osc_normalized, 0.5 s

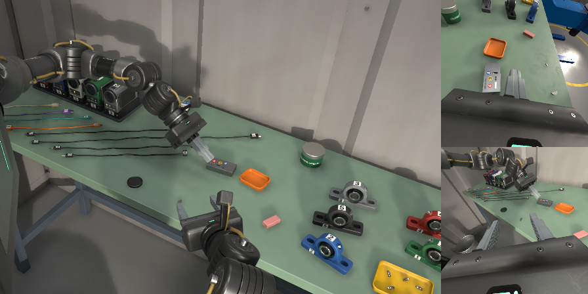R 493 -35 1037, -5 95 -29, 100 6 4, 62. L 597 233 931, 52 -64 -56, -78 -63 0, 0. Camera 304 -670 1728, 26 73 -62, 96 -29 7

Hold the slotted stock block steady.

[0.000, 0.001, 0.000, 0.000, 0.000, 0.000, -0.13, 0.018, 0.088, -0.033, 0.001, 0.000, 0.098, 0.27]
